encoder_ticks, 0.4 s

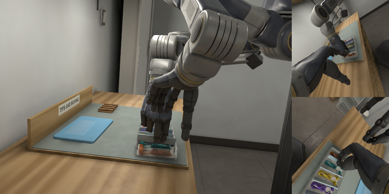R joints -32 84 -87 46 86 -71 -16, 382 266 60, 6 -34 -94, -4 94 -34, 0, tips 15 41 124, 23 54 125, 6 54 125, -10 43 56, -22 42 51. L joints 15 109 113 91 -97 -115 -164, 349 394 145, 8 -18 -98, -40 89 -20, 96, tips 15 12 123, 21 -106 124, 4 -106 125, -13 -107 122, -28 -104 102. Torso joints 499. Base. Camera 359 977 313, 9 -97 -21, -99 -11 8
1682,3001,1056,2567,3026,1245,1861,0,15,41,124,23,54,125,6,54,125,-10,43,56,-22,42,51,2223,3288,3330,3081,944,737,184,96,15,12,123,21,-106,124,4,-106,125,-13,-107,122,-28,-104,102,499,0,0,2048

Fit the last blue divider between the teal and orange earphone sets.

1672,2993,1071,2531,3046,1232,1832,0,16,58,117,22,45,122,6,47,122,-10,43,56,-21,41,51,2223,3288,3330,3080,944,737,184,96,15,12,123,21,-106,124,4,-106,125,-13,-107,122,-28,-104,102,499,0,0,2048
